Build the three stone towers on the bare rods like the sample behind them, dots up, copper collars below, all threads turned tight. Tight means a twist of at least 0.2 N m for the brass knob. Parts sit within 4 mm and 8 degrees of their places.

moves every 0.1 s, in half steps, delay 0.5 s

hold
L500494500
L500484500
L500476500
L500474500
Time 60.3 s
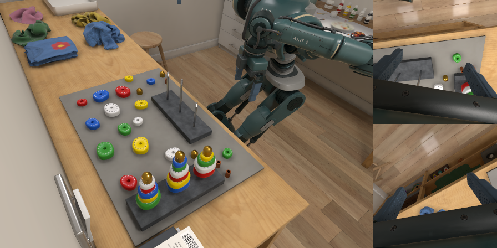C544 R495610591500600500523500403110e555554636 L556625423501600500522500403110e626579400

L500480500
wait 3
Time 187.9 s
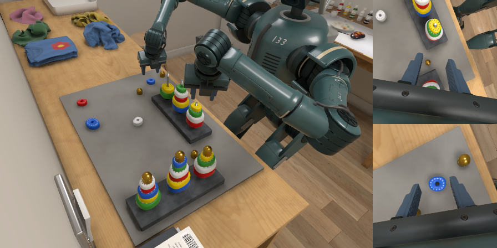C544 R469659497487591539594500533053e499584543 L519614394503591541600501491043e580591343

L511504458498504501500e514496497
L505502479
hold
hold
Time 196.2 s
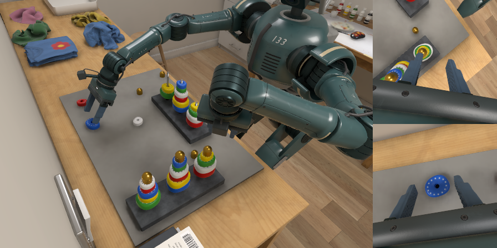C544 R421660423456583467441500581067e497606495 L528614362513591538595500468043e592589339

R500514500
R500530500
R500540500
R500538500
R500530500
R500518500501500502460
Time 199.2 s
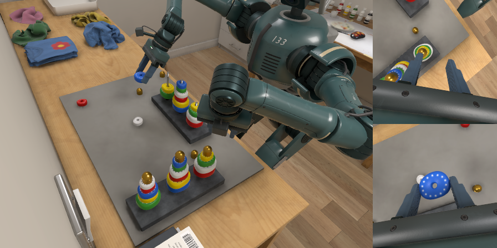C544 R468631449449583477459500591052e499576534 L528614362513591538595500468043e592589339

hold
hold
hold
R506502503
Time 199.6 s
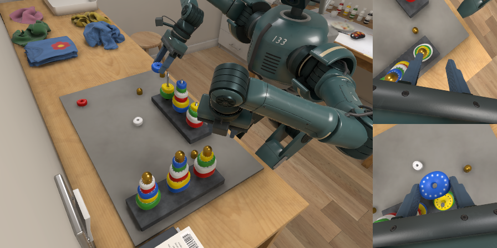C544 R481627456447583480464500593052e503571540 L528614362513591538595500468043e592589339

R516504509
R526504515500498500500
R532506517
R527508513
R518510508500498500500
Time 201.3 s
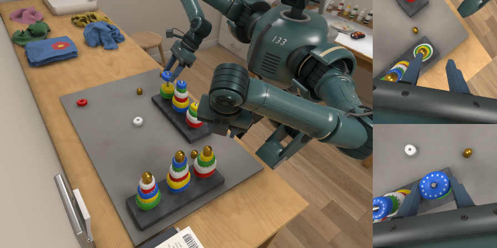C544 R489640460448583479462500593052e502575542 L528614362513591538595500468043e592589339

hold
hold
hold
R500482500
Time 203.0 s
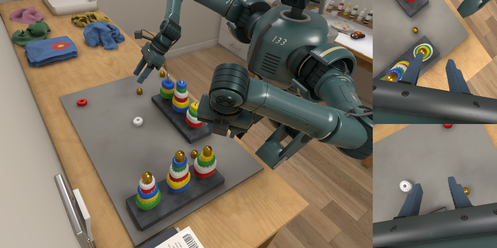C544 R457641457443579479464500593047e500580542 L528614362513591538595500468043e592589339

R385544489498500505500
R399538490
R428530493499500503500
R456520494
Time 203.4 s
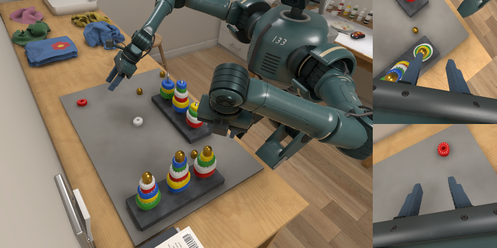C544 R430650456440577478466500594047e496588534 L528614362513592538595500468043e592589339

R480508497
R495502498
hold
hold
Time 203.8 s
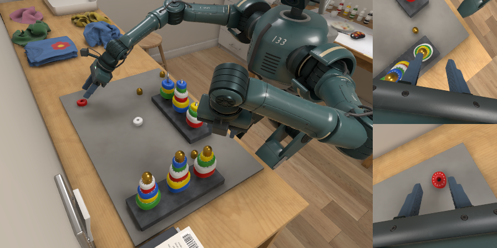C544 R407658454438575478466500594047e493599519 L528614362513592538595500468043e592589339

R499516498
R499532498
R499542498
R500540500
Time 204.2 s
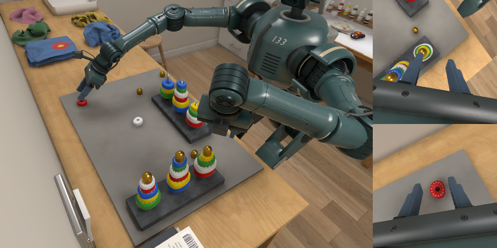C544 R403660454437575478466500594047e493604513 L528614362513591538595500468043e592589339

R502532499
R500518500500500500460
R500508500500500500460
R500502500498500501460
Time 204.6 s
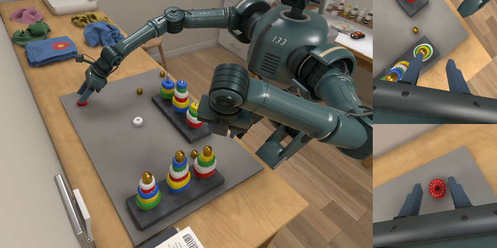C544 R402664453437575478466500594047e493606512 L528614362513591538595500468043e592589339

R500502500500500500462
R500502500500500500500
hold
R500498500
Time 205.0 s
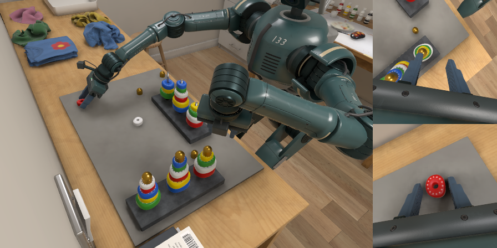C544 R402670453437575478466500594042e494610510 L528614362513591538595500468043e592589339

R502484499500498500500
R510462497500494500500
R535440497500478500500e493448558
R563432495500460500500
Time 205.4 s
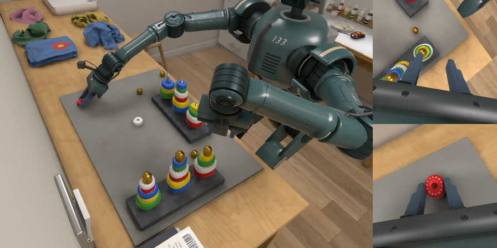C544 R402670453437574477466500594033e494610511 L528614362513591538595500468043e592589339

R585432498500448500500
R596436494499442498500
R601442493499440498500
R602448495499438498500
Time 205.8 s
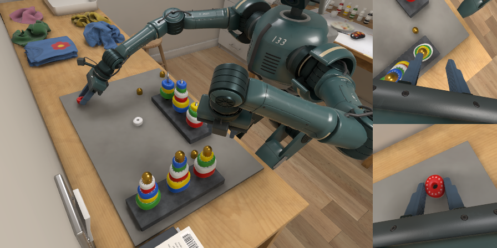C544 R404665453438574475463500593033e493607513 L528614362513591538595500468043e592589339

R605450496500436500500
R606452495500436500500
R607456497499436498500
R608458499499434498500
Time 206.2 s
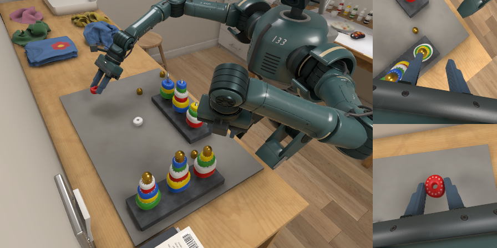C544 R422651452451574454431500572033e494597533 L528614362513591538595500468043e592589339

R609460500499434498500
R611460499499434498500
R610464502499434498500e503494505
R608466503500436500500
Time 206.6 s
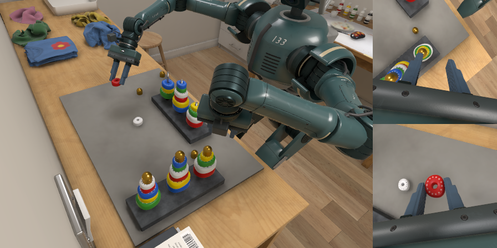C544 R445641451476574437406499534033e498596547 L528614362513591538595500468043e592589339

R602470504500440500500
R591478505499446498500
R566490505501458497500
R542498502499474498500
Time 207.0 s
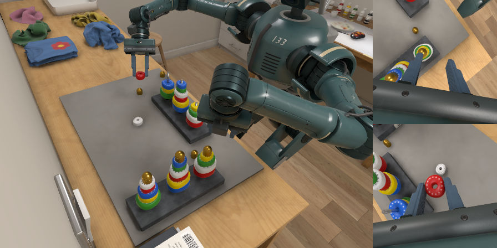C544 R468632451508574434401500487033e500598552 L528614362513591538595500468043e592589339

R519502501500488500500
hold
R500498500
hold
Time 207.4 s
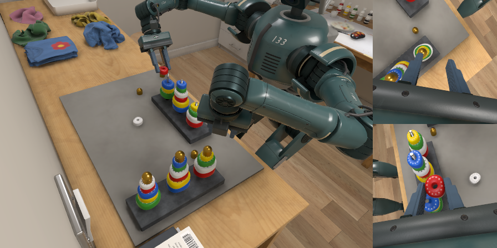C544 R488627452534574443414500448033e500597552 L528614362513591538595500468043e592589339

hold
hold
R497502506
R497504515
R494506526
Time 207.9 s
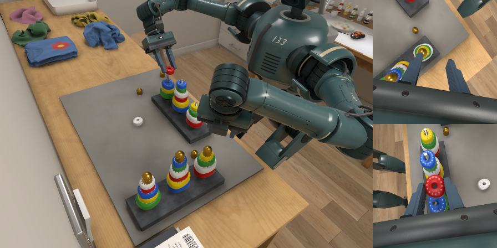C544 R492627452539575446419500442033e500597550 L528614362513591538595500468043e592589339

R494508531
R494510523
R497512515500498500500
R498516508
R499522503
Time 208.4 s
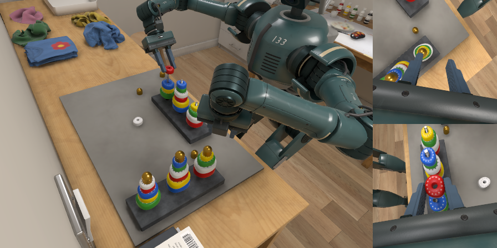C544 R492628455539575446419500442033e500597551 L528614362513591538595500468043e592589339

R500524500
R500528500
R500538500
R501546502
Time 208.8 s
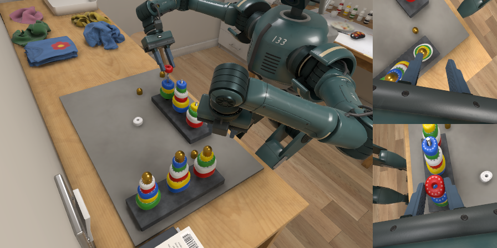C544 R491630459539574446419500441033e502599555 L528614362513591538595500468043e592589339

R501538502e499506503
R500526500500500500510
R499510498
R500504500
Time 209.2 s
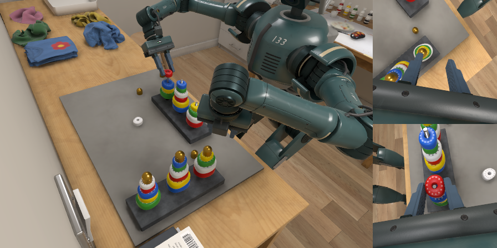C544 R491636459539574446419500441033e502601556 L528614362513591538595500468043e592589339

hold
hold
hold
R500482500
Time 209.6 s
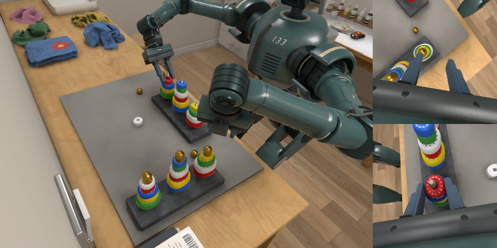C544 R491643459539574446419500441039e502603556 L528614362513591538595500468043e592589339

R496462497500504500500
R491438491503510501500
R484426483506520503500
R472448469510534506500
R461484457514546506504
R456524451516554505500
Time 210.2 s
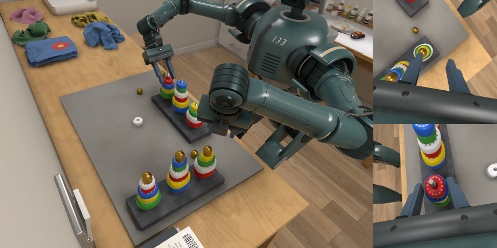C544 R491642459539574446419500441043e502603556 L528614362513591538595500468043e592589339

R453548450516556505500e485478460
R456564451516554505500e483484452
R454574452517552502500e480490438
R456582451516550500500e480498429
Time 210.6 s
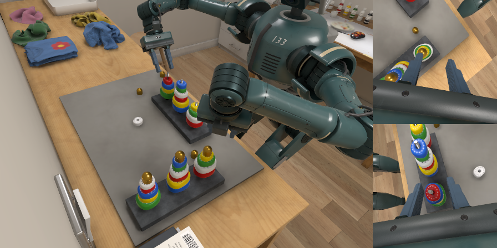C544 R487629456529578444411500454043e502596554 L528614362513591538595500468043e592589339

R456580451513546500500e482506424
R458576452512540498500e485512422
R459564454510532497500e489516420
R468544462506520499500
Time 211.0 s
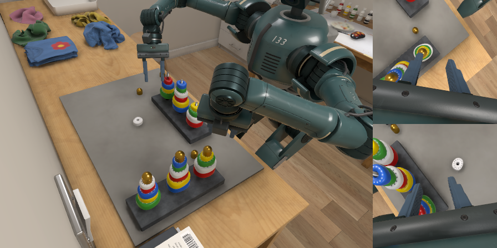C544 R477637445504585447400500492047e498592545 L528614362513591538595500468043e592589339

R480524475503510501500
R491512487
hold
hold
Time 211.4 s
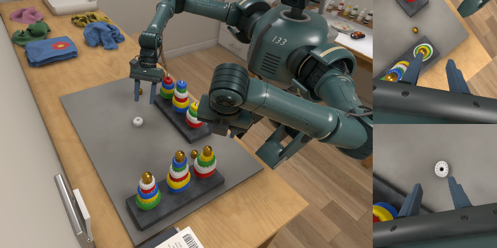C544 R467654435489590458403500526047e494593529 L528614362513592538595500468043e592589339

hold
R498516501
R498532501
R500544500
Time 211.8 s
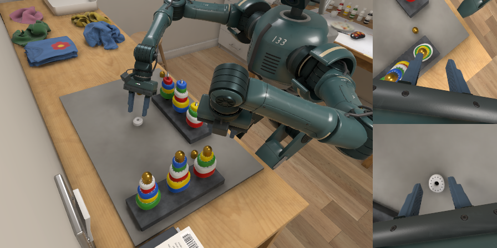C544 R462660429486591462406500535047e493595519 L528614362513591538595500468043e592589339

R502542499
R500532500
R500520500500500500460
R500510500500500500460
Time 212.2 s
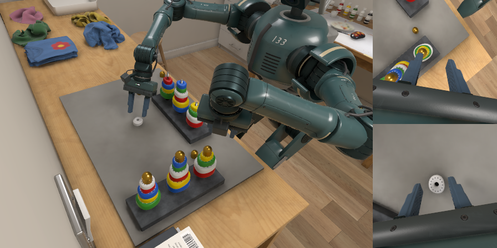C544 R462661429485591462406500535047e493596519 L528614362513591538595500468043e592589339

R501504502500500500460
R501502502500500500464
hold
hold
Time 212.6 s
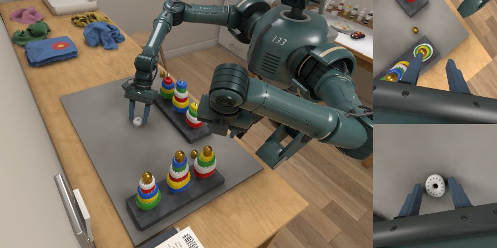C544 R462670429486591462406500535047e493600518 L528614362513591538595500468043e592589339

R500498500
R501484502
R502464504500496500500
R509436516500484500500
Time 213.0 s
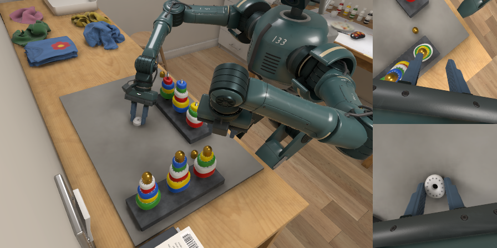C544 R462671429485591462406500535033e493601518 L528614362513591538595500468043e592589339

R518416529500472500500
R525410543500460500500
R532412551500452500500
R535418556499448498500
R536422558501444497500
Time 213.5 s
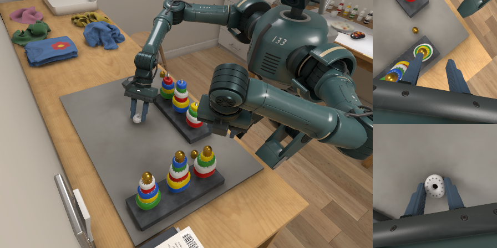C544 R463666430486591462406500533033e493599519 L528614362513591538595500468043e592589339

R538428562502442499500e513482545
R539432563500442500500e515482544
R536442562500446500500e513486536
R529456555501452497500e510492527
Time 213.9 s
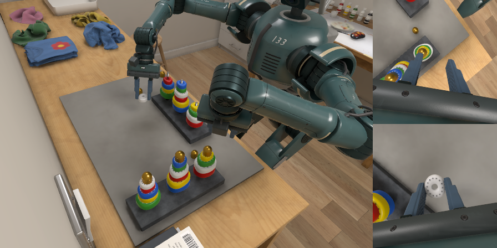C544 R469647439498591459400499503033e494593530 L528614362513591538595500468043e592589339

R524476540501464497500
R515490524500478500500
R507500512500490500500
hold
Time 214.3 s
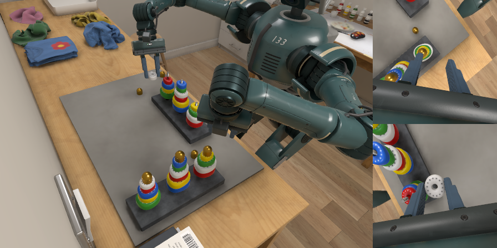C544 R477632452515591462408499462033e497589541 L528614362513591538595500468043e592589339

hold
hold
R511502499
R523504497
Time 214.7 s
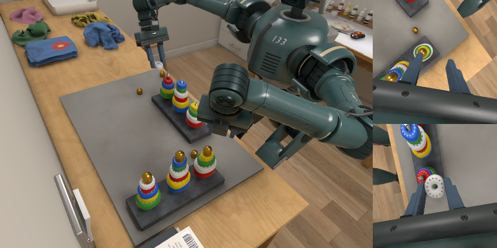C544 R482627460523591467419500442033e499589545 L528614362513591538595500468043e592589339

R533504498
R538506498
R531510499
R520514499
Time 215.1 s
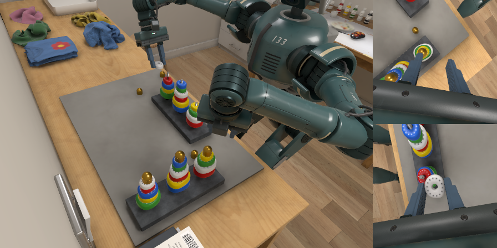C544 R482628460524591467419500441033e499589546 L528614362513591538595500468043e592589339

R509518500
R502522499
R500528500
R500532500
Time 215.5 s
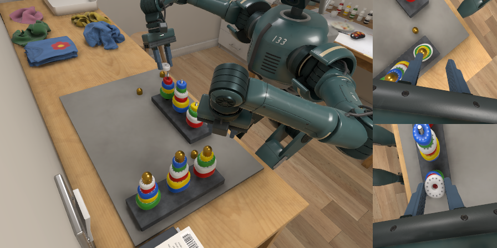C544 R489629460524591467419500442033e500589548 L528614362513591538595500468043e592589339

R500530500
R500524500500500500510
R500514500
hold
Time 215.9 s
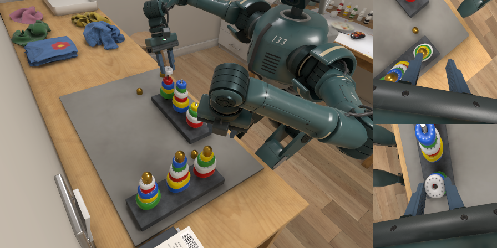C544 R491633459524591467419500442033e500591548 L528614362513591538595500468043e592589339

hold
hold
hold
R498484501
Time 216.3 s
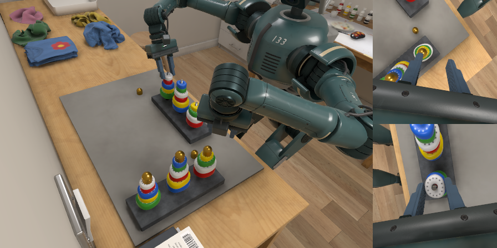C544 R490639459524591467419500442039e499593549 L528614362513591538595500468043e592589339

R495468503501496502500
R484458509505484504500
R474460514508472507500e496470475
R460484524513458511500e492480468
R450510529513448516496e489496467
R445534532513444516500e490508473
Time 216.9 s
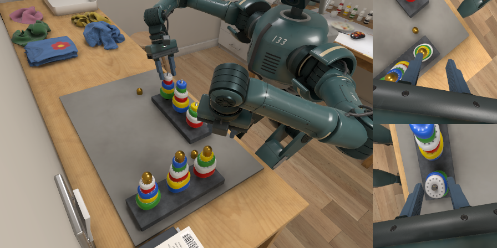C544 R490638460524591467419500442043e499593549 L528614362513591538595500468043e592589339

R444546530512444518500e491510475
R447554528509446520500e492512481
R446558527506448520500
R448564526503448519500
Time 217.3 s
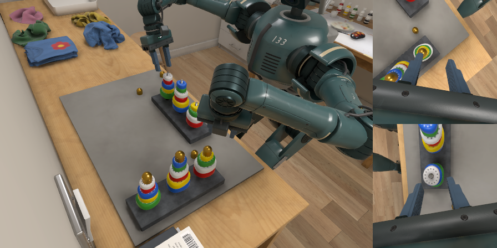C544 R485631463524594477432500427043e499589544 L528614362513591538595500468043e592589339

R449566523501450520500
R455562522501456518500
R464556517500464516500
R476544511499476510500
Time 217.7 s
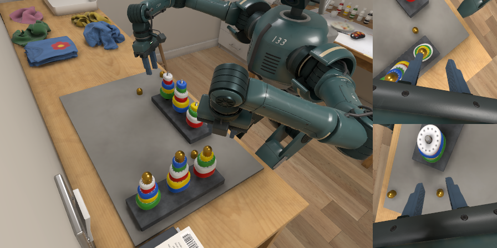C544 R473640469518598494467500406039e497591539 L528614362513591538595500468043e592589339

R485530506500486504500
hold
R500504500
hold
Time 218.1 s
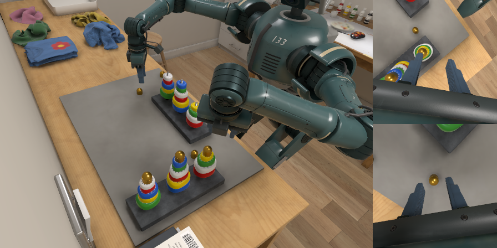C544 R462654474505600500502500400039e496596539 L528614362513591538595500468043e592589339

R500500500
R500502500
R500516500
R500532500
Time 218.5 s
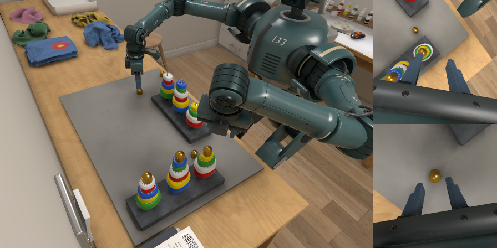C544 R458660476501600500515500401039e496599540 L528614362513591538595500468043e592589339

R500542500498500501500
R502542499
R503532501
R500520500500500500461
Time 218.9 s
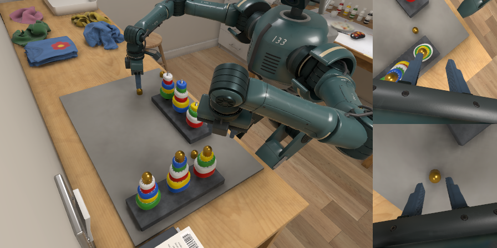C544 R459661476500600500515500401039e496599540 L528614362513591538595500468043e592589339

hold
R500504500
R500500500
R500496500
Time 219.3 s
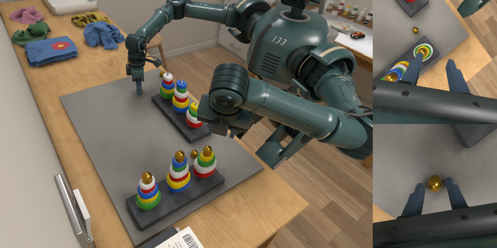C544 R459669476500600500514500401039e496603540 L528614362513591538595500468043e592589339

R502482499
R504460495500496500500
R517432484500482500500
R531412470500468500500
